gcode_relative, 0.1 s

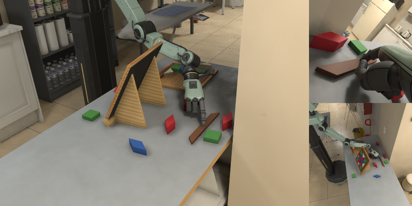R 784 -327 5, 12 -18 -98, 51 -83 21, 0, tips 41 93 113, 37 134 145, 7 48 78, -13 45 71. Base. Camera 1323 -1398 755, -51 71 -49, 83 56 -5

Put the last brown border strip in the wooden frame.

G91 G1 X-0.2 Y4.0 Z-0.8
